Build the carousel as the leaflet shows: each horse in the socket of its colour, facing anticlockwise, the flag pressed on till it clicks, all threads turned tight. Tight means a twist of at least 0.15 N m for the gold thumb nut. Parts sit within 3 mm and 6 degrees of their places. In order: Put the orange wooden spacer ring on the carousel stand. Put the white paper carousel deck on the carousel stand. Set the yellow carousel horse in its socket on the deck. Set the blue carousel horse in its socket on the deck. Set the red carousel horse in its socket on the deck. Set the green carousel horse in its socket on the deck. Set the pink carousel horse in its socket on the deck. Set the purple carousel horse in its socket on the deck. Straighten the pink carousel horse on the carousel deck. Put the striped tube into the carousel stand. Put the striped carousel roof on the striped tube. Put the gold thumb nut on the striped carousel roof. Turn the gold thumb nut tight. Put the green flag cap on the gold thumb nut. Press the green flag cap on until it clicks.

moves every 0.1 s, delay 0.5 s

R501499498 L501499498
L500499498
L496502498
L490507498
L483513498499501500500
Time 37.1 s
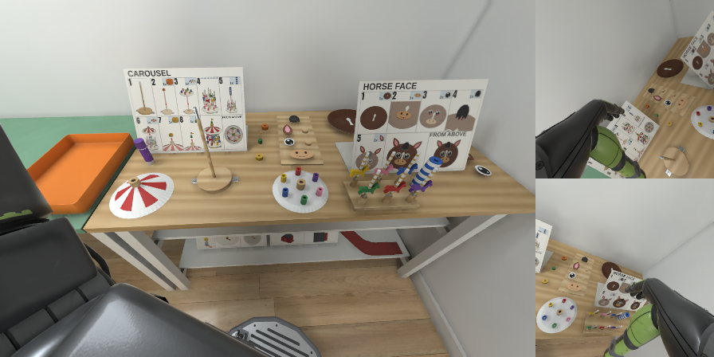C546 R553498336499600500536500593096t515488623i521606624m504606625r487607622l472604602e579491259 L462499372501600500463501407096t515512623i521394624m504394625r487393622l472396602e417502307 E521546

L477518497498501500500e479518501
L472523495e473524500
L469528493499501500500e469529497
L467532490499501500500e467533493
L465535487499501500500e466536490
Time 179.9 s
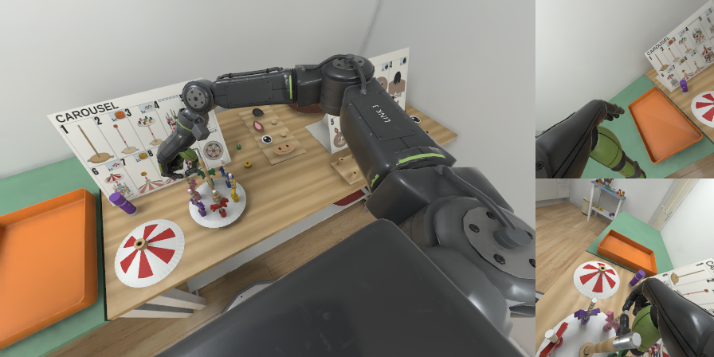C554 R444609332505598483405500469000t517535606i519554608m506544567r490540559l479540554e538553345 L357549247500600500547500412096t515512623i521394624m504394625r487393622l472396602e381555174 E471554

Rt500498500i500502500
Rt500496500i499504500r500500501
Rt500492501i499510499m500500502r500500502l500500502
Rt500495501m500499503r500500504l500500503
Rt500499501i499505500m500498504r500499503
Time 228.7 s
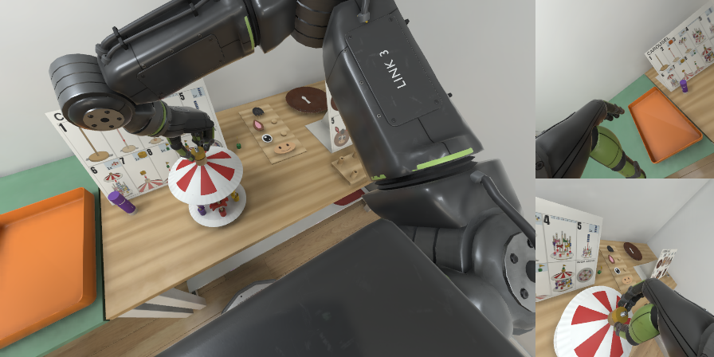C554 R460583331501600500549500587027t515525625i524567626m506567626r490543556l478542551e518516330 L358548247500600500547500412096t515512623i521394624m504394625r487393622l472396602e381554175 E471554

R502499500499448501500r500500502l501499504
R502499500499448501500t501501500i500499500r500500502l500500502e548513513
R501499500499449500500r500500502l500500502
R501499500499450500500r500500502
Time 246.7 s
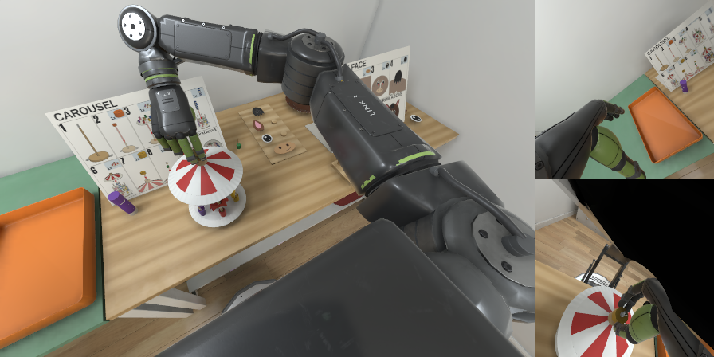C554 R460583331501600500531499405028t515525625i524569625m506568625r490540566l479539559e519543340 L358548247500600500547500412096t515512623i521394624m504394625r487393622l472396602e381554175 E471554

R502499498500501500500r500500497l500500498
R502499499500505500500l500500498
R502499499500510500500r500501497l500500498
R502499499501524500500l500501498
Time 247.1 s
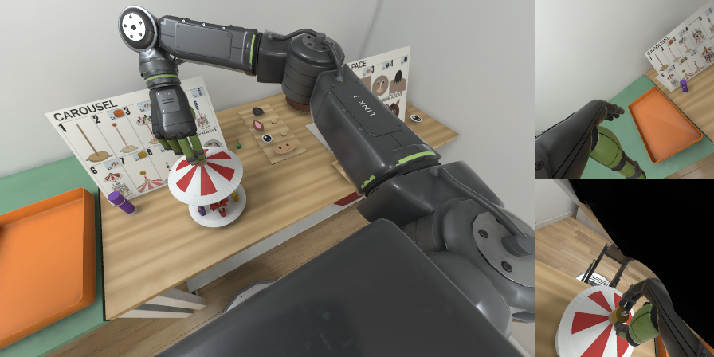C554 R460583331501600500531499405024t514527624i523566625m507565624r490540562l479539555e520543340 L358548246500600500547500412096t515512623i521394624m504394625r487393622l472396602e381554174 E471554

R502499499501540500500e537499509
R502499499501550501500r499501499l500501499
R502499499501553501500t502511497l500501499e550494507
R502499499500553501500r500501499
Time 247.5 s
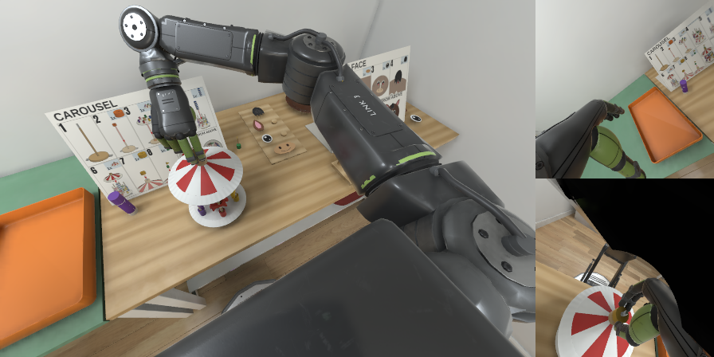C554 R460583331502600500526499403024t514527624i523566625m507565624r490540559l479540553e521543340 L358548246500600500547500412096t515512623i521394624m504394625r487393622l472396602e381554174 E471554

R501499499500552501500t503511498r500501499
R501499499501550501500e538482496
R501499499501548501500e530471492
R501499499501545501500
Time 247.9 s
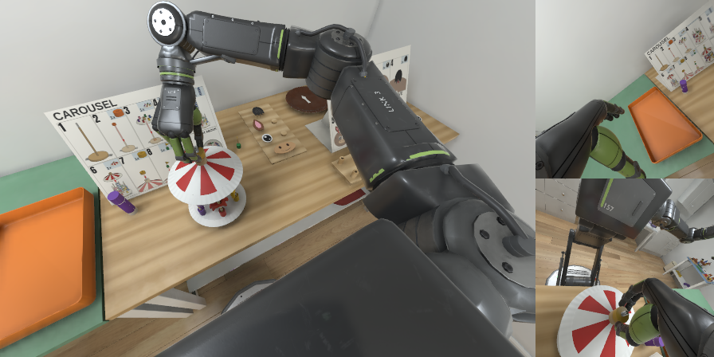C554 R460583331502600500467501406024t514527624i523566625m507565624r490541557l478541551e539542344 L358547247500600500547500412096t515512623i521394624m504394625r487393622l472396602e381554175 E471554

R501499499501541501500e512467489
R501498500501538501500
R501498500500537501500
R501498499501538500500
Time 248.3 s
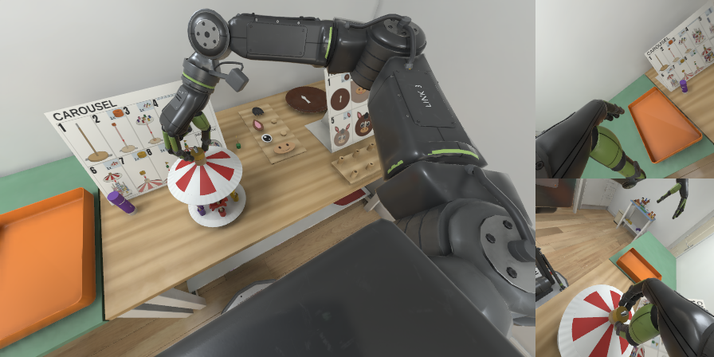C554 R460583331502600500411502454024t514528624i523567625m507566624r490542556l478542551e555534342 L357547247500600500547500412096t515512623i521394624m504394625r487393622l472396602e380554175 E471554

R501498499501538500500e484484495
R500498499501543500500e476492499
R500498499501549501500
R500498499502552501500e454481489
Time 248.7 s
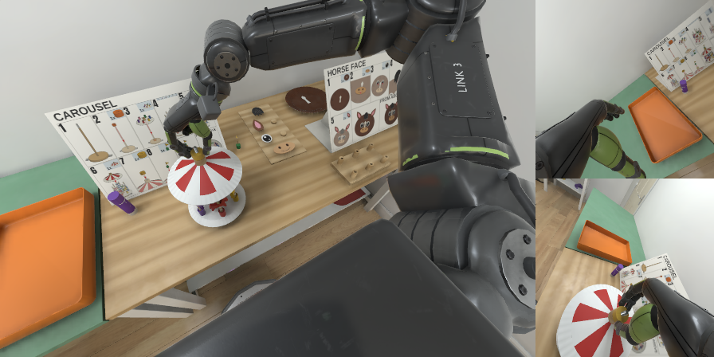C554 R460583331501600499402501519024t515528624i523567625m507566624r490542556l478542551e557521338 L357548247500600500547500412096t515512623i521394624m504394625r487393622l472396602e380554175 E471554

R500498499502552500500
R500498500501552499500e449485483
R500498500501552500500
R501498500501553500500
